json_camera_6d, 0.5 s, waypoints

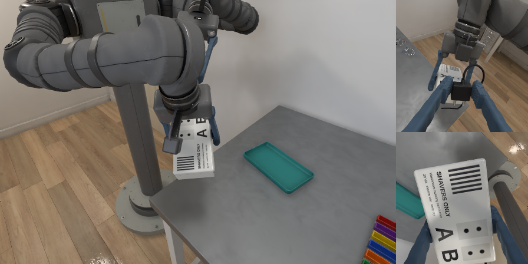R -10 17 491, 11 49 86, -99 9 8, 89. L -21 -132 468, -14 93 -33, -99 -14 4, 34. Camera 511, -2 -81 -59
{"right": {"position": [-0.010, 0.017, 0.491], "rotation": [0.044, 0.865, -0.500, -0.993, 0.095, 0.077], "gripper": 0.089}, "left": {"position": [-0.021, -0.132, 0.468], "rotation": [0.012, -0.333, -0.943, -0.989, -0.140, 0.037], "gripper": 0.034}}

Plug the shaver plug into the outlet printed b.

{"right": {"position": [-0.012, 0.001, 0.480], "rotation": [-0.165, 0.876, -0.453, -0.973, -0.068, 0.223], "gripper": 0.079}, "left": {"position": [-0.035, -0.106, 0.435], "rotation": [-0.173, -0.455, -0.873, -0.949, -0.160, 0.271], "gripper": 0.024}}
